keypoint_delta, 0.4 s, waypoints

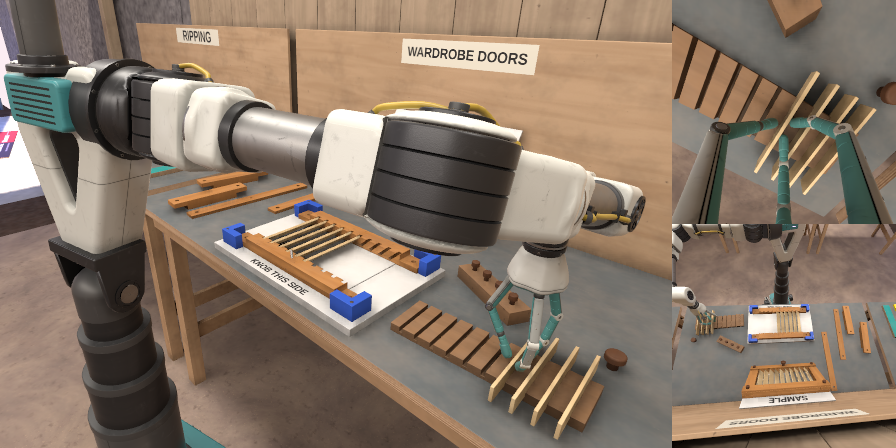R 305 513 581, 0 100 -1, 74 0 -68, 21, tips 0 -17 199, 14 9 200, -15 8 199. Base. Camera 549, 0 42 91, 100 0 0

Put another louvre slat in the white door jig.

R500502500503501498496501504t500502501i498498501m503499501 B500500500
